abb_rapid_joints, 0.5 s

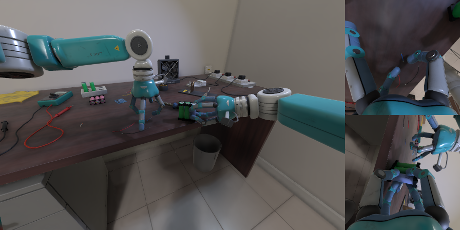R joints 60 -8 -25 31 97 -63 -45, 507 171 797, -13 94 -31, 68 31 66, 24, tips 0 -18 123, 19 0 123, 0 19 123, -19 0 123. L joints 41 58 -41 110 -111 96 -8, 424 314 782, -1 1 -100, 53 -85 -1, 24, tips 0 21 111, 96 0 108, 0 -16 111, -96 0 108. Torso joints 375. Camera 155 47 991, 74 45 -49, 52 -86 0
T_ROB_R: MoveAbsJ [60.1,-7.9,-24.7,30.5,96.6,-62.8,-45.2], vmax, fine, tool0;
T_ROB_R: g_MoveTo 23.7;
T_ROB_R: Set_thumb [0.0,-17.9,123.1];
T_ROB_R: Set_index [18.7,0.0,123.2];
T_ROB_R: Set_middle [0.0,19.2,123.1];
T_ROB_R: Set_ring [-19.4,0.0,123.0];
T_ROB_L: MoveAbsJ [41.2,58.2,-41.2,109.5,-111.5,96.3,-8.3], vmax, fine, tool0;
T_ROB_L: g_MoveTo 23.9;
T_ROB_L: Set_thumb [0.0,21.5,111.3];
T_ROB_L: Set_index [96.0,0.0,108.3];
T_ROB_L: Set_middle [0.0,-15.8,111.4];
T_ROB_L: Set_ring [-96.2,0.0,108.2];
Set_torso [374.6];

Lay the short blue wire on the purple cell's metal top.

T_ROB_R: g_MoveTo 9.3;
T_ROB_R: Set_thumb [0.0,-12.7,121.2];
T_ROB_R: Set_index [12.9,0.0,120.8];
T_ROB_R: Set_middle [0.0,11.3,120.2];
T_ROB_R: Set_ring [-12.2,0.0,120.1];
T_ROB_L: MoveAbsJ [40.7,57.8,-41.8,108.9,-112.3,95.4,-8.7], vmax, fine, tool0;
T_ROB_L: g_MoveTo 16.2;
T_ROB_L: Set_thumb [0.0,15.5,111.1];
T_ROB_L: Set_index [97.0,0.0,108.3];
T_ROB_L: Set_middle [0.0,-14.5,111.4];
T_ROB_L: Set_ring [-96.2,0.0,109.2];
